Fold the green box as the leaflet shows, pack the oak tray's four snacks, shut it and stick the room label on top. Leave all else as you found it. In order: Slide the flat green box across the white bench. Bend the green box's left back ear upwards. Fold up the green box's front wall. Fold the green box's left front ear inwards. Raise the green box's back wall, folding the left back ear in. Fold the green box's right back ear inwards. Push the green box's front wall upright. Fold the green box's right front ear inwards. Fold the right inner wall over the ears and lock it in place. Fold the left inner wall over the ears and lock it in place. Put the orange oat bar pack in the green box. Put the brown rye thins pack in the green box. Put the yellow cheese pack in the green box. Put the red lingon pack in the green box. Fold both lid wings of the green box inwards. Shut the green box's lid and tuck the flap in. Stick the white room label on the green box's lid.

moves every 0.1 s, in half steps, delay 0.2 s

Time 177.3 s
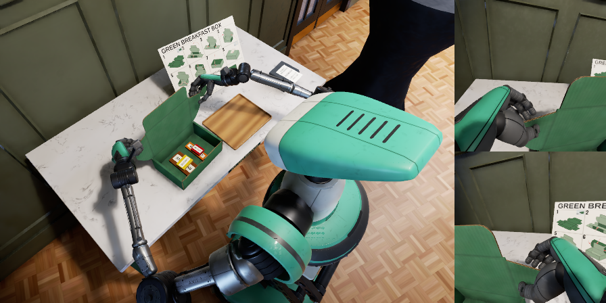C558 R476719458445570455430490571032t515522624i521568626m504569625r487570622l472571609e601707445 L426719396531570565585510448013t515467624i521438625m504440625r487439621l472438609e465704275

Rt500504500i500494500m500495500r500495500l500495500 L500500500t500495500i500504500m500505500r500505500l500505500
Rt500504500i500494500m500495500r500495500l500495500 Lt500499500i500504500m500505500r500505500l500505500
Rt499504500i500494500m500495500r500495500l500495500 Lt500501500i500504500m500505500r500505500l501505500
Rt499505500i500494500m500495500r500495500l500495500 Li500504500
Rt500505500i500493499m500495500r500495500l500495500 Li500505500
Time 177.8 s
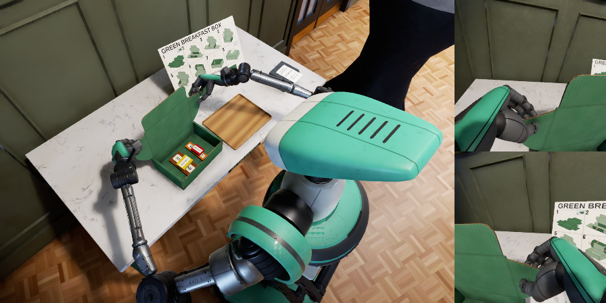C558 R476719458445570455430490571018t515527624i521559626m504562625r487563622l472563609e601707445 L426719396531570565585510448004t515464625i521444625m504447626r487447622l472446609e465704275

Rt500505500i500493499m500495500r500495500l501495500 Li500505500
Rt500505500i500498500m500495500r500495500l501495500 Lt500493498i500501499m500501499r500504500l500503500
Rt500505500m500495500r500495500l500495500 Lt501487496i500503498m500503498
Rt500505500m500495500r500494500l500496500 Lt502481494i499505497m500504498r501503499
Rt500505500 Lt502482494m500505498r501505498
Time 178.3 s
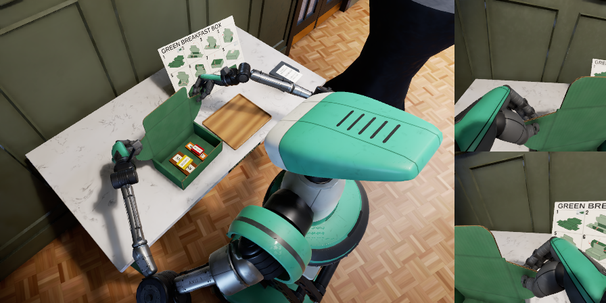C558 R476719458445570455430490571004t515535624i521554626m504554625r487555622l472555609e601707445 L427719396531570565585510448000t515464624i521449624m504449625r487450622l473449609e465704275

R502500498502508500500t500505500m500499500 L502500498500492502500l500501500
R505500491504522502500t500504499i500496499m500498499r500495500l500496500 L508500495501478506500t501484494i500506497m501506497r501504498
R509500487507534505500t501510496i499493497m501496498r501497499 L513500491503466508500r501504498
R510500483507538507500t501516493i499490496m501494497r501496498 L515500490503460508500
R508500483507538507500t502517493r501495498 L515502492505460508500
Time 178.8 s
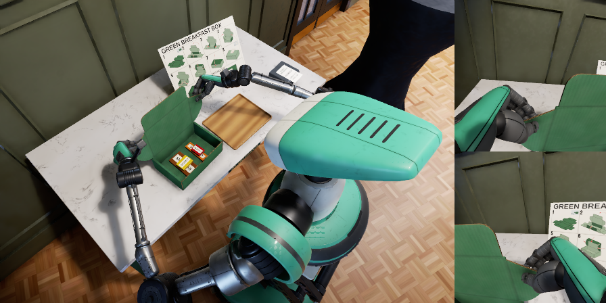C558 R476719458439570464439487579000t515538625i521552626m504552626r487551623l472550609e603708443 L428719396521570568590513459000t515462624i521449624m504450625r487450622l473451609e466706273

R507498485507540505500t502517493r501496498 L513502493505460508500
R505498485502540504500r501495498e483540473 L516500494502460504500
R504498482494538499500t502517494r501494497 L518500496499462494500
R504498482487536495500r501494497 L518500500499462488500
R504496480483536494500 L520500502498464482500
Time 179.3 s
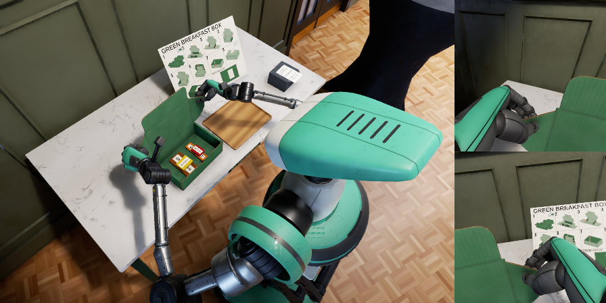C558 R478719455429569488469483593000t515538624i521551625m504552625r487552623l472549609e601718437 L430719394494569572598517492000t515463624i521449624m504449625r487449622l473451609e472716276

R504496478481536494500 L522500502498464480500e505518552
R504496478482536496500 L522500502500466480500
R500496478480534498500 L523502506502466480500
R498498478476532498500 L521502508506468477500
R496498478474532501500 L521502510508468475500
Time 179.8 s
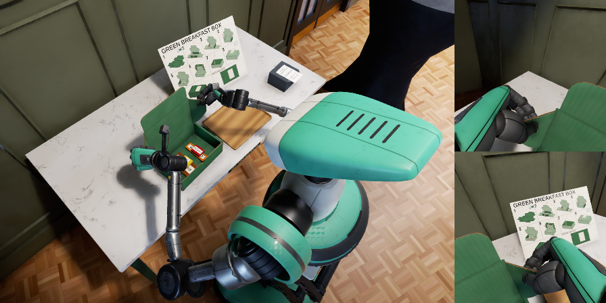C558 R479718450430571500498498600000t515538624i521551625m504551625r487551622l472549609e590724432 L434719394483571569598502522000t515463624i521449624m504449625r487449622l473451609e474721288

R496500478474532503500 L519502510508468475500
R494500478476532504500 L519502512510468477500
R492500481480534506500i499494498r501497498e455508476 L517502514510466483500i500504499
R490500481485534510500 L518504516513466487500
R488500481485536510500 L516504517513464489500e517506551
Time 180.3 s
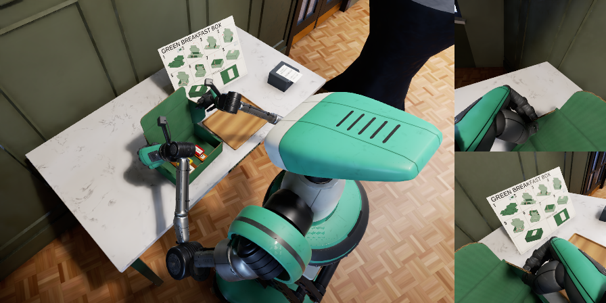C558 R479719446428570506525518595000t515537624i521551625m504551625r487550621l472549609e578727425 L439719396477569568586482547000t515463624i521450624m504450625r487451622l473451609e478724301

R488500479485536510500t503519493r500498499 L518504516513464487500e517504551
R488498479485536510500 L516504519513464487500
R488500483489528509500 L514502517511472491500
L509502511508486495500
R495498494496504502500
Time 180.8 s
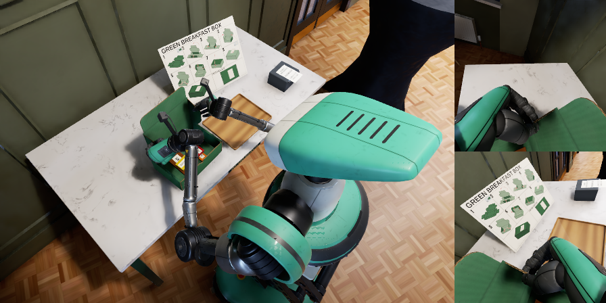C558 R476719443427565520550531581000t514536625i521551625m504553625r487552622l472549609e568728418 L442719399462565566566469568000t515464625i521450624m504449625r487451622l473451609e483725313

hold
hold
R498498496498496502500t503515495i500496499m500495498r501497499 L500500502502506498500t501486495i499502499m500505498r501503499
R498496496t501505499i500499500m500498500r500499500 L498498500502508498500t500495499i500501500m500502500r500501500
R498496496498494502500t500499500i500501500m500501500r500501500 L496496498502510498500t500501500i500499500m500499500r500499500
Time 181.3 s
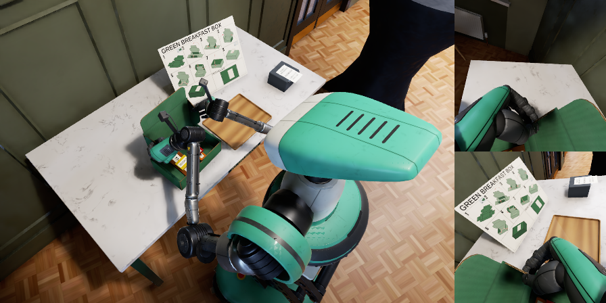C558 R476719442427565521551531580000t514537625i521551625m504553626r487553622l472549609e567728417 L442719399461564566565469569000t515465625i521450624m504449625r487450622l473451609e483726313

R502494496498494502500t500499500m500501500r500501500l500502500 L495494494502510498500t500501500r500499500l500498500
R516486498498488502500t500498499i500502499m500502499r500502500l500503500 L500486482502514498500t500501500i500498500m500498500r500498500l500497500
R530476501498482500500t500498500i500502500m500502500r500502500l500504500 L503476470500520500500t500502500i500497500m500497500r500498499l500496500
R541468508498474500500t500495500i500507500m500507500r500507499l500506500 L500468460500526500500t501505500i500493501m500492500r500493499l500494500
R544468516500468498500t501491500i500513500m500512500r500513499l500517500e551496531 L496468454500530500500t501510499i500487501m500486500r500484499l500482500
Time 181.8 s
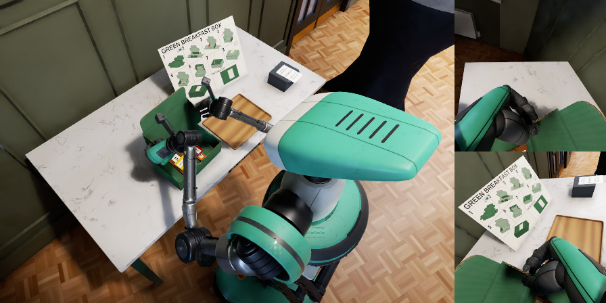C558 R479716442425564515544532583006t514534625i521553625m504556626r487557623l472552609e570729419 L441716395469564570572468562005t514467625i521447624m504446625r487447623l473448609e482726308

R545468524502464498500t501487500i500517500m500514500r501517498l500520500e558492535 L489468451498536500500t500513499i500482501m500483500r500476499l499483501
R543470528502460500500t501488499i500515500m500514499r501512500l500516500e561492532 L485470451498540502500i500485500m500486500r502486499l500483500
R533482529505460506500t500493499m500508499r500507500l500511500 L480480462503540508500t500505500r501492500l500489500
R519496530509462511500t500497500m500504500 L477496474509538511500i500496500r501499500e502498421
R509508529512464515500r500501500 L474506484512538515500
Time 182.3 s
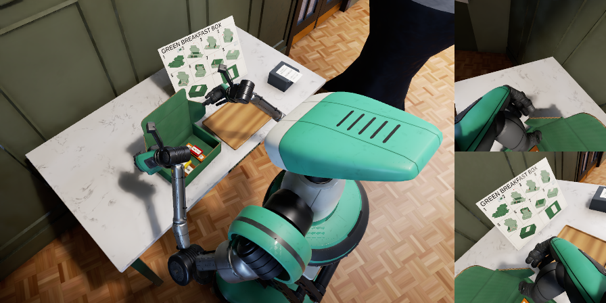C558 R489709446424564492516531594039t515520624i521573625m504574625r488574621l472574609e585728426 L439709384490564576588469537039t515481624i521427625m504427625r488425621l472426610e479725292

R505512528512464517500 L473512489514538515500
R503516528510464517500 L473514491515536515500
R503516530510464519500 L471514493515536515500
R501516530512464519500 L471514495515536515500
R499516528512464519500 L472516497514536515500
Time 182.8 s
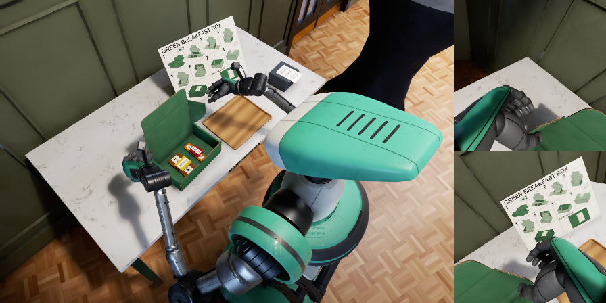C558 R490711453421555472481522596041t515519625i521574625m504575626r488575621l472577609e601729425 L433712382509554583598479503040t515481624i521426625m504426625r488425621l472423610e482725275

R497516526512464519500 L474516497515536515500
R495516527512464519500 L472516499516536517500
R490518525512464517500 L472516503515536515500
R484518526510464517500 L473518509515536515500
R470522521510466517500 L472522523514536515500
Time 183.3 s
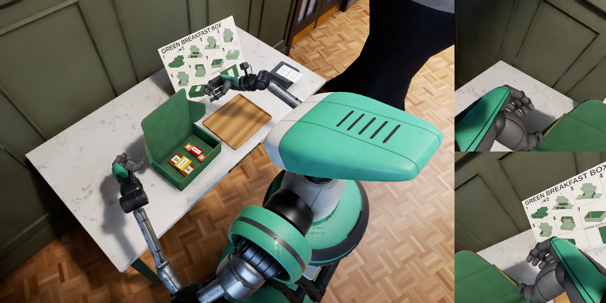C558 R489715459425547453450507586041t515519625i521574625m504575626r488575621l472577609e609726427 L427715382530546584595493470040t515481624i521426625m504426625r488425621l472423610e482722267

R455526512510468517500 L478526538514532515500
R450518485507480511500 L501516552509520509500
R454506458 L528508556
R458498444 L543498554
R460496444 L545498550
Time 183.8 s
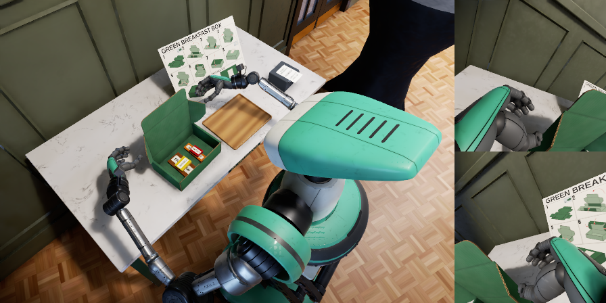C558 R479719458432542440432495574041t515519625i521574625m504575626r488575621l472577609e600726429 L426720391543542580587505450040t515481624i521426625m504426625r488425621l472423610e478722277

R463498451t501500500 L539498546
R466500459 L532502543
R468500463 L528502539
R470500463 L528502539t501502500
R470498463 L530500539
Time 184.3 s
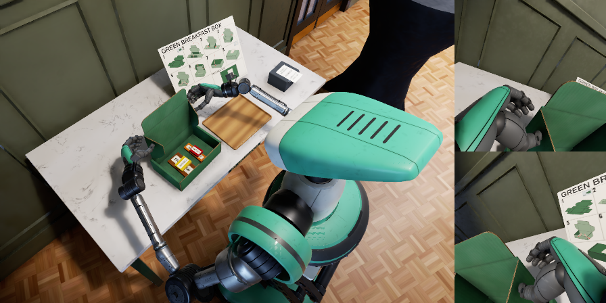C558 R470719447432542440433495574040t514520624i521574625m504575626r488575621l472577609e594728426 L435720402543542580587505451039t514480624i521426625m504426625r488425621l472423610e479725282

R471498467 L528498535
R480498478t502500500 L516498523t502501501
L507500509
R500500498 Lt502500501
hold
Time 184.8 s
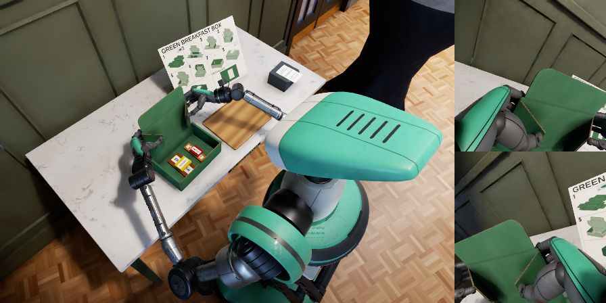C558 R465719440432542440433495574040t515519624i521574625m504575626r488575621l472577609e590729424 L440719409543542580587505451041t515482625i521426625m504426625r488425621l472423610e480726287

Lt501499500
Rt501500500m500498500r500499500l501499500 Lt501498500i500501500m500501500r500501500l500501500
R502502498498498504500m500494500r500495500l501496500 L500500500506502499500t500498499i500504500m500505500r500504500l500504500
R504502498495496511500t500499500 L502502498512504497500
R504504496491496515500t500505500i500498500m500499500r500495500l500495500 L502504496516504494500i500504500m500505500r500504500l501504500
R504502496491496515500t502523495i500490498m500497498r500498500 L502502496516504494500t500499500i500505500m500505500r500504500l501505500
R504502496491496515500t504538488i500482496m500493497r500497499 L502502496516506494500t501495500i500502500m500501500r500506500l500505500e507504493
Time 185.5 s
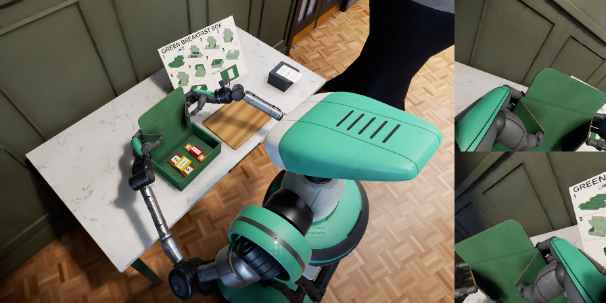C558 R465719440431538438432494573040t515518624i521574625m504571626r488571622l473574609e591730423 L440720409545537581586506449038t515482624i521429625m504430625r488428621l472427610e481727286

R504502498491496515500t504538484i500480494m500489496r500494499 L504502496516506494500t502478496i499509498m500504499
R504502498491496515500t502522490i499482494m500493497 L502502496516504496500t504462488i499515495m500507497
R504502498491496515500t501513495i499480493m500491498r500496499l500494500 L504502496516504496500t504461484i499519493m500509496r500505499
R504502498491496515500t500508498i499481494m500493499r500497500l500493500 L502504496516504494500t502477490i500518493
R504502498491496513500t500508498i500482494l500493500 L502504496518504494500t501484493i500522491m500510497r500504499l500506500
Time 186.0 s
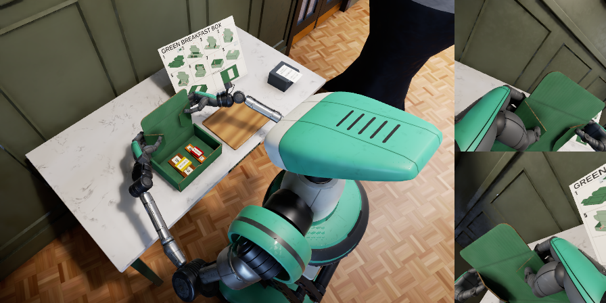C558 R466719439429524433430490571002t517546617i520563623m504564622r488565621l473571609e592733419 L441720408550524583584510447007t517459620i520437624m504436624r488434621l472432610e484729286

R504504496491496513500t499506498i500485495m500496499 L502504496518504494500i499523491r500503499l500507500
R504504496491496515500t499510497i500484494m501494499r500498500l500496500 L504502496516506496500t500486494i497521492m501508498r500502500l500507500
R504504496491496515500t500515494i499483493m501493498r500498500 L504502498516506496500t499484493m501508498
R502504496493496515500t500518492i499481492r500497500 L504506498516506494500t501484493i503520492r500501500
R500502496495496511500t501522489i500479491m500492497r500497499 L502506498t502480490i503522490m500508497r500502500
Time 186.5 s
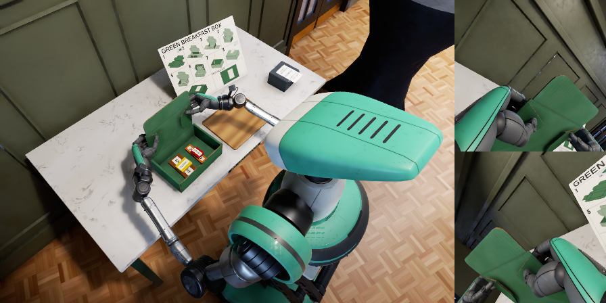C558 R467719438429510430429486569002t517543620i521560624m504560623r488562621l472562610e590736414 L442720407554510584582514445002t516458620i517441624m504441623r488440620l472439610e490733290

Rr500497499 L502504500504502498500
Rt500523488i499477490m500490496r500497499l500498500 Lt500477489i498524489m500510496r500502500l501503500
Ri494478490 Lm501510496r500502500
hold
Lt500485494i500514494m500506498
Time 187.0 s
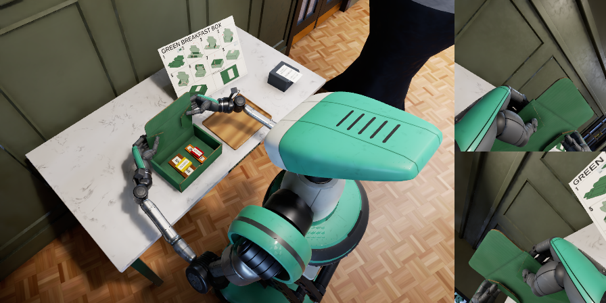C558 R468720438430504428429484568001t517543621i522559624m504559623r487559620l472560610e589737412 L442720406556504583582515445002t516459620i520442624m504442623r488442620l472442610e492734292

L502502500498498496500t500497499i501502499m499501500r500499500l500499500
L500502498497496494500t500500499i500499500m499499500l500498500e496498484
L500502498495494492500t500501500i500498500m500498500r500498500l500497500
L498502498495494492500t500501500i500498500m500498500r500497500l500496500
Rt497526486i491479489r501498500 L498502496495494494500t500502500i500497500m500497500r500496500l500496500
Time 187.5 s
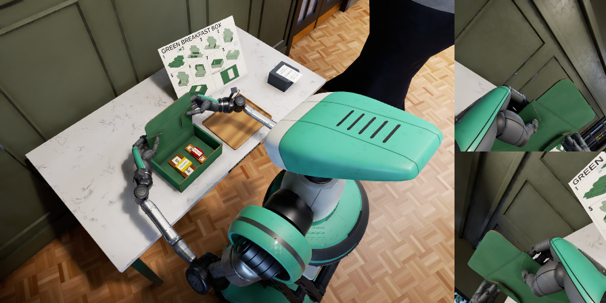C558 R468720438430504428429485568001t519541621i529558624m504557623r488558620l472559609e589737412 L442720406554503584583513446005t517461621i521441625m503441624r488441621l473441610e491734290

L493500491494496497500t499510501i500492500m500492500r500491500l500490500
L484498477488496503500t498520502i500486500m500486500r500488501l500484499
Rt501524488i501479490m501490495r500497499 L474496462485498510500t498527503i500485501m501483501r500487501l500485500
L470496457485498514500t498524501i500489501m501488501r500489501l500487499
R500506500 L470494459483498516500t499516500r500493500l500494500
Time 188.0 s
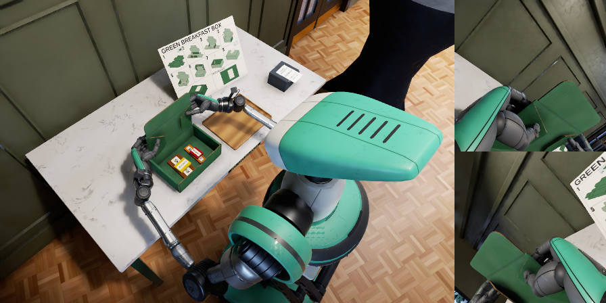C558 R467719438430504428429484568001t514542621i517559624m504558623r488558620l472559609e588737412 L439720403551508586586508449032t516476623i521429625m503429624r488430621l473426610e488731284

L470492463481500514500t500500501
L473484470479502514500t500493500
Ri504480491r501496499 L478474484473506515500
L482466498468508517500
L480460504464508518500t500498500
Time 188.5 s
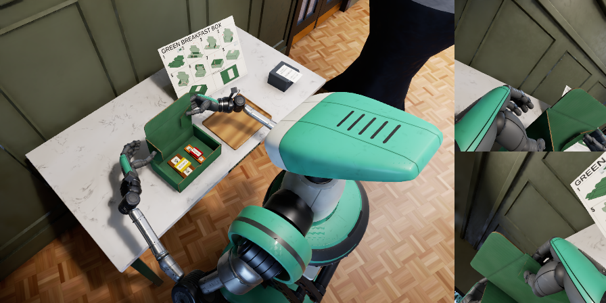C558 R467719438430504428429484568001t514542621i517558624m504558623r488558620l472559609e588737411 L432719394549528583584510447053t515489624i521421626m504421625r488421621l473418609e480724276

Rt498521491i495482492m500492496 L481460508464508518500
Rt498525487i493481490m500491495r500496498 L481456508464506518500
Rt498524488i495481491 L479456512464506520500
Rt500523489i500482492 L477454514464506520500
Rt501525488i501481492 L476454520466506521500
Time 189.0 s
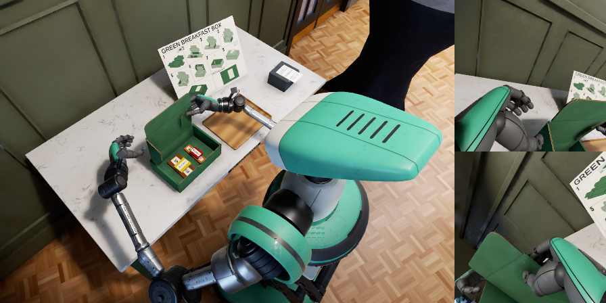C558 R467719438430504428429484568001t515541622i518558624m504557623r488557620l472559609e588737412 L427711394547559566579505439050t515486624i521421626m504421625r488421621l473418609e467710281

Ri498481491 L476452522466504521500
Rt500524488 L474452527466504523500
Rt501526487i502479491m501488494l500498500 L473448533466502523500
L484454542468502523500
L512468559468502521500
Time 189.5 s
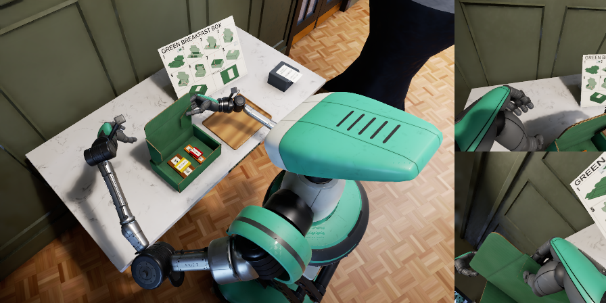C558 R467719438430504428429484568001t515541622i516557624m504557623r488557620l472559609e588737411 L420700399536583542576501435050t515486624i521421626m504421625r488421621l473418609e458694296

Rt497524489i495482492m499490495 L543484574468502519500
Rt497529486i493481491 L567494588466502519500
L579500593466502517500
Rt498524489i496483492 L584504594468502517500
Rt499520491i500484493r500497499 L581506591470500517500
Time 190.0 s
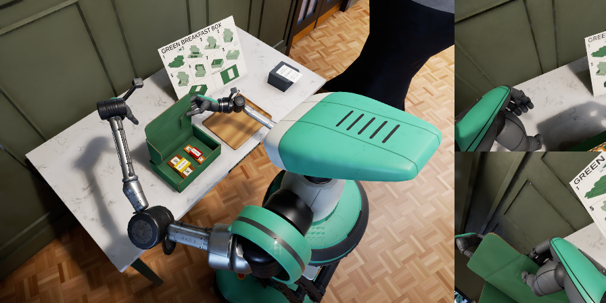C558 R467719438431504428429484568001t516540623i521557625m504556623r488556620l472557609e588737412 L427695415520597515575495434050t515486624i521421626m504421625r488421621l473418609e460682320

Rt500524489i501482492m502489494 L578506583475500514500
Rt501528486i501480490m502488493r500496498 L575504571481502510500
L570502557e544472556
Rt501529485i500479490m500487493l500498500 L565502544e527474533
Rt501530485 L559502528500500498500e516480517
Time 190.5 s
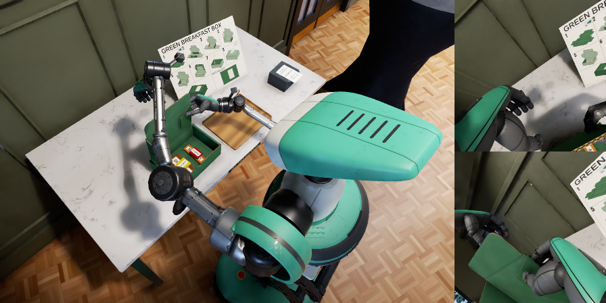C558 R467719438431504428429484568001t515540623i518557624m505556623r488556620l472557609e588737411 L447696434509599493575489435050t515486624i521421626m504421625r488421621l473418609e472672342

L554504513e505486506
Rl501497499 L545506492498500496500e491494489
Rt498526488i496483492m500489494r501498499l501498499 L540514474498500496500
Rt498522491i496486494m500491496 L535520468498500496500
Rt499527488i498484493m500490495 L533530471t501504501
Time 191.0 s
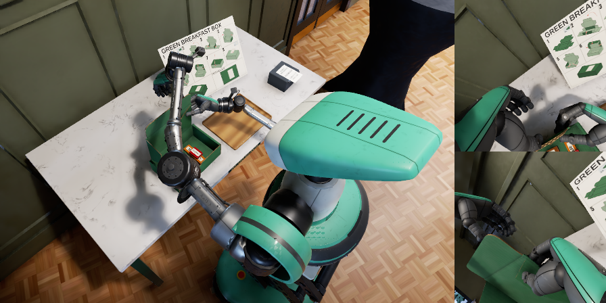C558 R468720438431504428428484568001t516539623i523555624m505555623r488555620l473555609e588737411 L460698438510599491575487435047t514483624i521421626m504421625r488421621l473418609e472670342

Rt501532484i501483492m501489494r500498499 L528542477t501507501
Rt502534482 L520552482t501509501
L513556487t500509501
L507558493t501509501
Rt502532484i503483492 L502558500t500509501
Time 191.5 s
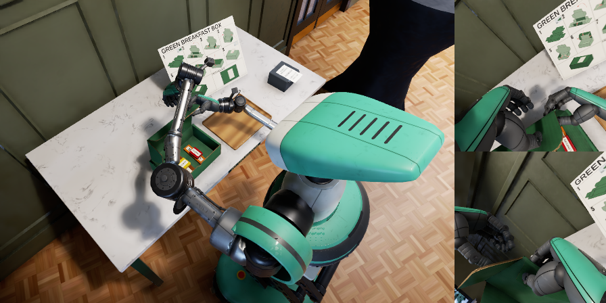C558 R468719437431504428428484568001t515538624i517554624m506555623r488555619l472555609e589737411 L468705432511599491575486435046t515482624i521421626m504421625r488421621l473418609e469677337

L496552502
Rt502533483 L494532503t500504500
L496514500t500502500
L498506500t500500499
Lt500499499
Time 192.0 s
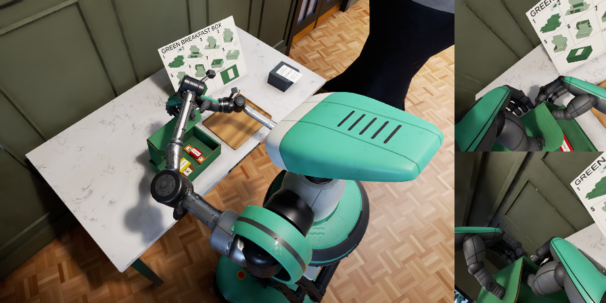C558 R468719438431504428428484568001t515539623i517555624m506555623r488556619l472555609e588737411 L468715431512599491575485435055t515491625i521421626m504421625r488421621l473418609e469681336

Rt501528486i503483492m499490494l500499500 Lt499498499i501499499
R500504498498504498500t500512496i502493498m499496498r500499500 L494502497t499497500
R504504496498508498500t500499500i498500500m501500500r500501500l500501500 L491498489498500498500t499496500
R505502493498512498500t499499500i495501500m501501500 L486494485496500496500t499495501e491492491
R507504491498512498500t499498500i498501499m501501500r500502500l499501500 L484492483495500494500t498494500e491490491
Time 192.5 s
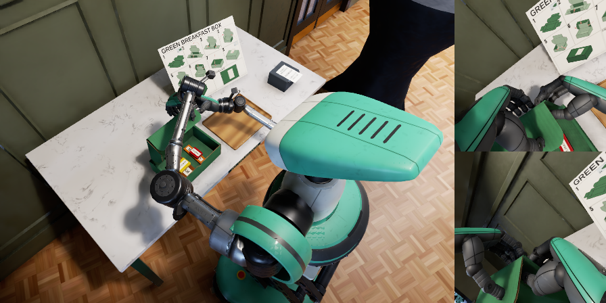C558 R468719438429503430430485570003t516538624i519556625m505556624r488556620l472556610e590737411 L468715431512599490575484435055t516490624i521420625m504421625r488421621l473418609e468681336

R507504491498512498500t499498499i499502499m500502499r500502500l499502500 L487494487t498494500
R507504493498512498500t499495500i499504500m500504500r500504500l500503500 Lt498493500
R517502506503508494500t500488500i500511500m500510500r500511501l501515499 Lt498493500
R528500523509506489500t500481501i500516501m499511501r500519501l501517499
R538498536515504486500t500476500i503518501m499515501r500523500l502521497 Lt497493500i500501501
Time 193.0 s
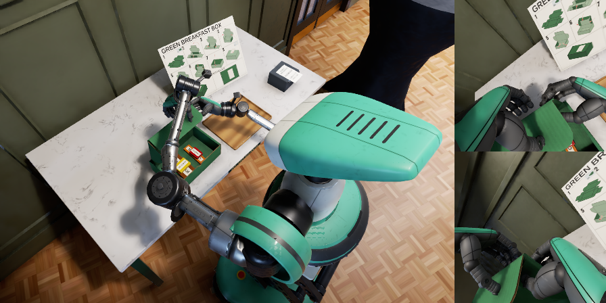C558 R470720437423505436437486576017t515530624i517562625m505563624r488563620l472564610e595738408 L466714428515598488574481436052t516488625i521420625m504421625r488421621l473418609e467680334

R538496538517502486500i502512501m499512501r500512500l500512499e540478538 L496504500
R536496537519500486500t500495500i502506500r500502500l499505500e536476539 L496506498t497496500
R532498535519498486500t500504500i502502500l499499501e530476535 L496508498
R523502530523492486500 L498510496498498500500t497498500
R512502525529484487500 L498512496t497499499
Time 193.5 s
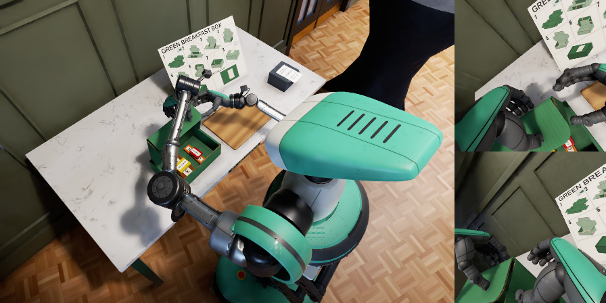C558 R479720446424523440436483575053t515511624i520579625m504579625r488580621l473583609e604733417 L466714428515598488574481436047t515483625i521421626m504421625r488421621l473418609e467680334

R504504522533480487500 L498512496500500498500t497500499
R504504520533478485500 L498512496
R504504520533478485500 L498510496t498500500
R504504520533480485500 L498510496498500500500
R504504520533480487500
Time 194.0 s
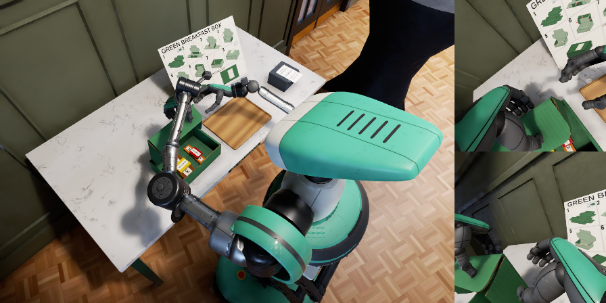C558 R482722451438548438422474557051t515514624i521579625m504579625r488580621l473582609e602727427 L467715428516598488574480436049t515485624i521421626m504421625r488421621l473418609e467681334

R504504518533478487500
R504504518533478485500
R504504518533480485500
R506504518535480485500
R506504516535478487500
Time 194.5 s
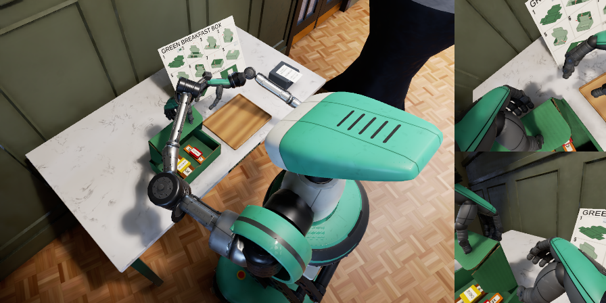C558 R484724456456572446411471534051t515514624i521579625m504579625r488580621l473582609e597719436 L467716428516598487574479436050t515486624i521421626m504421625r488421621l473418609e467681334

R504504518533478487500
R504506516533478485500 L496504498
R504506516533480485500
R504504516533480485500
R504506516533478487500 Lt497498500
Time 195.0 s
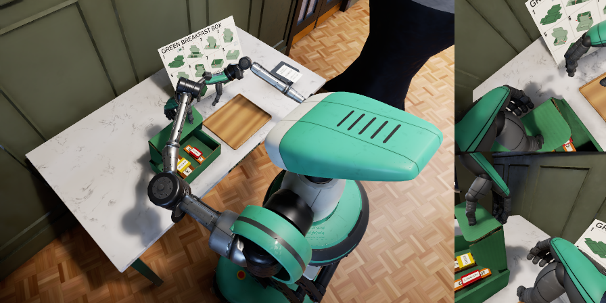C558 R486726461475590463403477509051t515514624i521579625m504579625r488580621l473582609e592712441 L467716428516598487574479436050t515486624i521421626m504421625r488421621l473418609e467681334

R506506516533478487500
R506506516533480487500
R503508514533480485500
R488528501525484488500
R467556487515490492500
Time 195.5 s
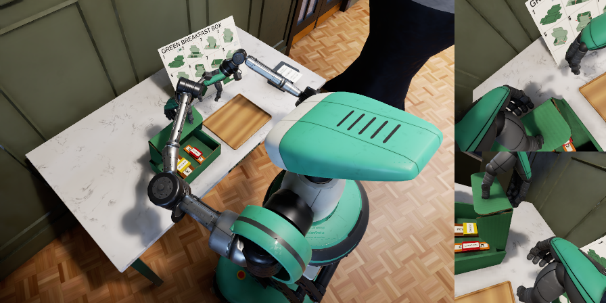C558 R488728466492599487401490486051t515514624i521579625m504579625r488580621l473582609e588707445 L467716428516598487574479436050t515486624i521421626m504421625r488421621l473418609e467681334

R449580475 Lt498498500
R441590470504498500500
R444586463
R450574457
R459556450
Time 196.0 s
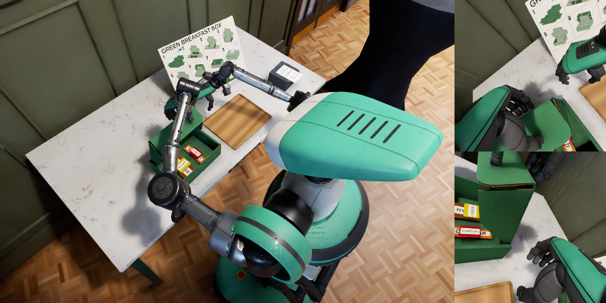C558 R477747461496600494402495480051t515514624i521579625m504579625r488580621l473582609e578712440 L467716428516598487574479436050t515486624i521421626m504421625r488421621l473418609e467681334

R468542445
R482524460
R492508481
hold
hold
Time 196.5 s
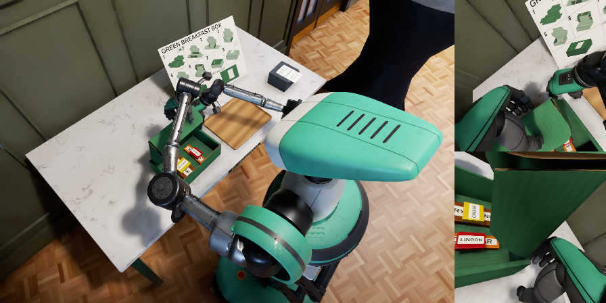C558 R470756451496600494402495481051t515514624i521579625m504579625r488580621l473582609e574716436 L467716427516598487574479436050t515486624i521421626m504421625r488421621l473418609e467681334

hold
R506500495 L501508494502500502500
R513500489 L507514489502500504500
R517500484 L511520485502500504500
R515500486 L511520485505500506500
R509500491 L514526483512500515500
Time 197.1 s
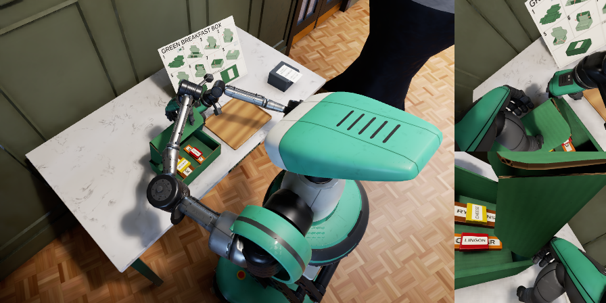C558 R472756449496600494402495481051t515514624i521579625m504579625r488580621l473582609e577717436 L469718426515598488575481436050t515486624i521421626m504421625r488421621l473418609e466682332

L518534480518500524500t500498500
Ri500499500 L524540476523500528500
L524542476525500530500
L522542478525500530500t501491500
Ri501498500 L518542482523500530500t501489500e493524471
